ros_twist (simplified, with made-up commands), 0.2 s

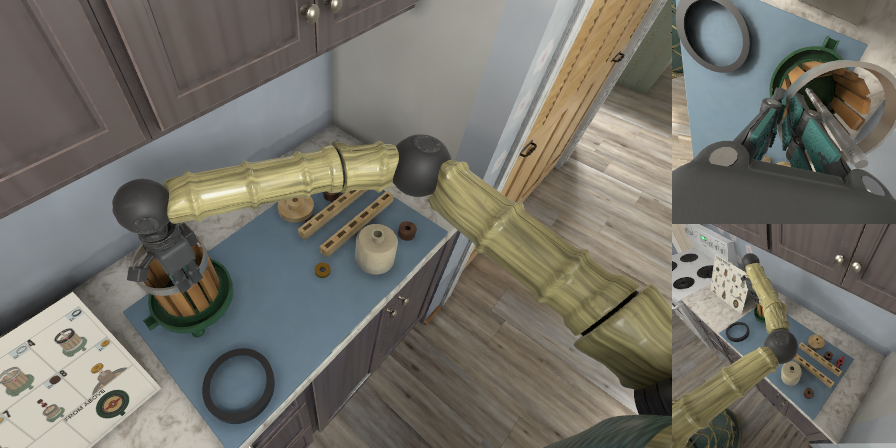R 839 92 236, 4 -1 -100, 100 -2 4, 8. Base. Camera 336 187 923, 42 -46 -78, -74 -68 0

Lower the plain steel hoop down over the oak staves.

twist: {linear: {x: 0.008, y: -0.003, z: -0.004}, angular: {x: 0.02, y: 0.15, z: 0.00}}
gripper: {position: 0.000}
cmd_vel: {linear: {x: 0.000, y: 0.000}, angular: {z: 0.00}}
